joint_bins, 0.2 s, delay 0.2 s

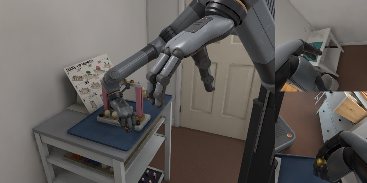R joints 24 39 -39 70 87 -73 -98, 473 -243 849, 1 -1 -100, -30 95 -1, 15, tips 16 32 123, 25 65 125, 6 64 124, -13 40 59. L joints 5 1 -12 140 -7 -108 10, 453 204 1198, 0 0 -100, -100 0 0, 96, tips 17 13 122, 29 -106 123, 6 -107 125, -18 -107 121. Torso joints 868. Camera 627 522 1346, -24 -89 -38, -96 28 -4

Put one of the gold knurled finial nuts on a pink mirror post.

125 144 139 156 135 117 145 1 128 127 128 128 129 128 128 129 128 128 128 128 128 128 128 128 128 128 128 255 128 128 128 128 128 128 128 128 128 128 128 128 128
